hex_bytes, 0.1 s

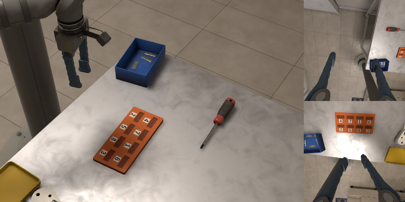R -208 890 944, 0 100 0, -30 -1 -95, 46. L 241 784 1291, 0 100 0, -61 0 -79, 124. Camera 1886, -1 73 69, 100 2 0

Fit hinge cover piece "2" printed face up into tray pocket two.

85973384D7EC811725A14800800800800800800000
